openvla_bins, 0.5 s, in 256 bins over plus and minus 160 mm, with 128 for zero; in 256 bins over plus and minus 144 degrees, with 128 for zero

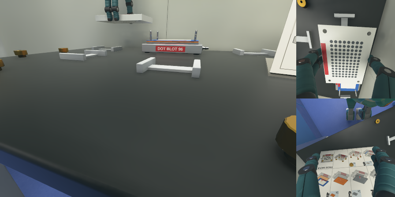R 289 -180 -100, 0 91 42, -77 -27 58, 126, tips 0 -75 146, 12 74 147, -12 74 147. L -87 -277 457, 1 90 43, 31 -41 86, 105, tips 0 61 147, 12 -61 148, -12 -61 148. Base. Head 40 25. Camera 51, 0 -91 -42

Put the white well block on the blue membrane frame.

128 128 128 128 128 128 255 128 128 128 128 128 128 128 128 128 226 139 113 128 128 127 183 128 128 128 128 128 128 128 128 128 128 128 128 128 128
